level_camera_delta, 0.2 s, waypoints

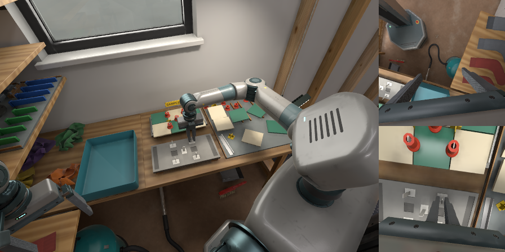R -34 753 652, 0 100 1, 97 0 22, 15. L -372 502 137, 0 100 0, -76 0 -65, 128. Base. Camera 817, -4 70 71, 100 6 0

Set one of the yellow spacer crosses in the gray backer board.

R501475500500500500500 L500500500 B500500500
